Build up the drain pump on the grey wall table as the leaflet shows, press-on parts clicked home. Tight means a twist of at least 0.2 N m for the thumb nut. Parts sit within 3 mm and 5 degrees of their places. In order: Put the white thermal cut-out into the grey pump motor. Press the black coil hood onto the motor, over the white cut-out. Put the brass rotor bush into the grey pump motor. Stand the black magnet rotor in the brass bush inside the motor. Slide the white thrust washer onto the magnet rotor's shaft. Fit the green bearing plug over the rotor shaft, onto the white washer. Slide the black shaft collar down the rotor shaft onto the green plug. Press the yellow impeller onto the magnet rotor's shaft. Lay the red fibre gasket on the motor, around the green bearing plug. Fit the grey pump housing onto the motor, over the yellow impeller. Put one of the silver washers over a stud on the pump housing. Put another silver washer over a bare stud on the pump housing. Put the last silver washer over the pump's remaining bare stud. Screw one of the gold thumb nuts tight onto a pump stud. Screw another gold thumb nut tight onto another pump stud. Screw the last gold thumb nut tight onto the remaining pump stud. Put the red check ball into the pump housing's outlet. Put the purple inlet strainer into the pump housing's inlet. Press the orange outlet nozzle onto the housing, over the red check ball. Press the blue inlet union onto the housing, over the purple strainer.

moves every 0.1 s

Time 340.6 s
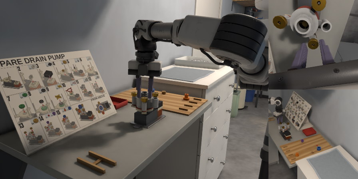C515 R510561454500600500599500487028e554506375

R500507500500451500500
R500504500500475500500
R500501500
hold
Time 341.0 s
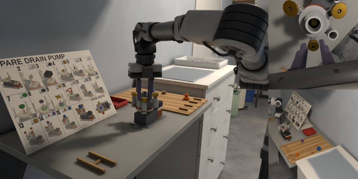C515 R510563454500600500598500520028e555501376

hold
hold
R500500500500500500486
hold
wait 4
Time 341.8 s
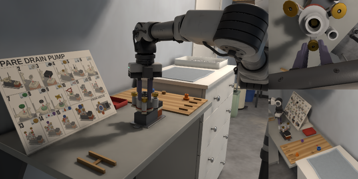C515 R510563454500600500598500520023e555501376

R500500500500504500500
R500500500500523500500e496514495
R500500500500544500500
R500500500500556500500
